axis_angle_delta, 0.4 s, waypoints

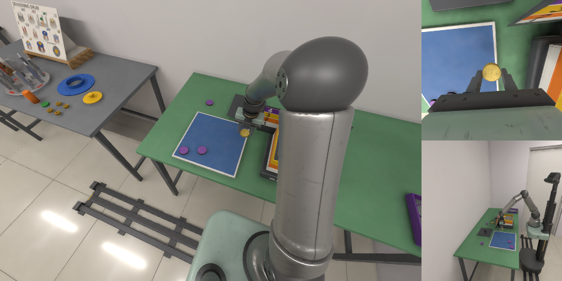R 485 190 88, 1 0 -100, 0 -100 0, 43. Base. Camera -1 176 687, 53 20 -83, 36 -93 0

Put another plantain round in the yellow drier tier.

position: -1.8 -5.5 8.1; rotation: -0.38 0.88 -0.28 0.1; gripper: 4.2
base: 0.0 0.0 0.0
